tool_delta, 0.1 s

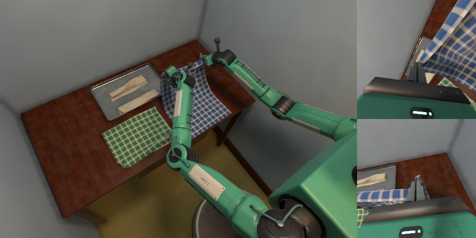R 225 936 942, -44 64 63, 82 1 57, 3. L 12 928 792, -45 58 67, 53 78 -32, 2. Base. Camera 1996, 8 87 49, 100 -9 0

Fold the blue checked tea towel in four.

R499500504500500500497 L500501505500500500498 B500500500
